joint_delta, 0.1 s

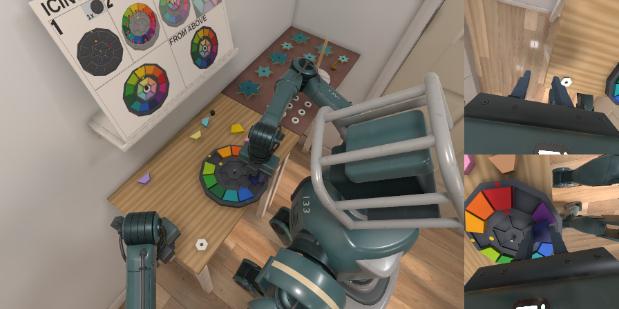R joints 96 21 -82 123 -80 95 8, 298 -28 54, 1 0 -100, -100 -9 -1, 32. L joints 95 75 -74 122 103 -107 47, 349 321 97, 1 0 -100, -3 -100 0, 43. Torso joints 243. Base. Camera 123 359 819, 31 -45 -84, -80 -59 2

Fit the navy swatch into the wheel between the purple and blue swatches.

R500465494502496486597497
